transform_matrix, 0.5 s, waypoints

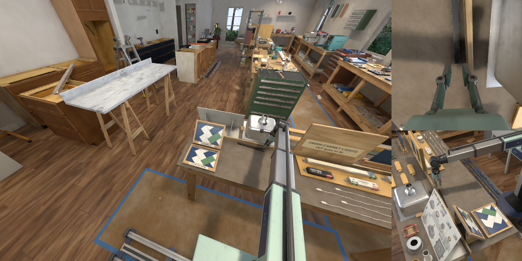R 913 -134 874, 1 14 -99, 100 -9 0, 24. Base. Camera 35 196 1685, 71 23 -66, 31 -95 0
matrix: 0.088 0.996 0.010 0.913 0.986 -0.089 0.139 -0.134 0.139 -0.002 -0.990 0.874; gripper: 0.024
base: 0.000 0.000 0.000

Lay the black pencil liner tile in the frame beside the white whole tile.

matrix: 0.088 0.996 0.011 0.913 0.986 -0.088 0.139 -0.134 0.139 -0.002 -0.990 0.825
